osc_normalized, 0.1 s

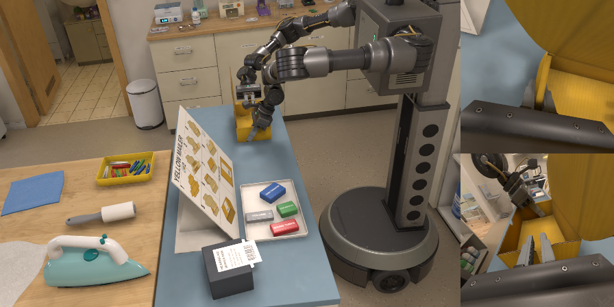R 576 -104 57, -1 97 -25, 100 1 2, 14. L 593 87 20, 51 1 -86, 3 -100 0, 10. Base. Camera 601 1461 882, 5 -83 -56, -99 2 -11

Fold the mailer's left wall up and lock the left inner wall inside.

[0.000, 0.000, 0.000, 0.000, 0.000, 0.000, 0.70, -0.001, 0.000, -0.003, -0.001, 0.006, 0.000, 0.86, 0.000, 0.000, 0.000]
